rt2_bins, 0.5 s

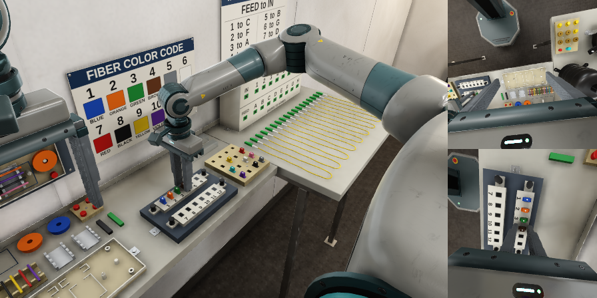R 625 -116 47, 0 0 -100, 100 2 0, 27. L 453 260 316, 0 0 -100, 0 100 0, 128. Base. Camera 98 319 627, 54 -63 -56, -76 -65 0

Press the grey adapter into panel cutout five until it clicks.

0 118 98 149 128 128 128 200 128 129 128 128 128 128 0 128 128 128
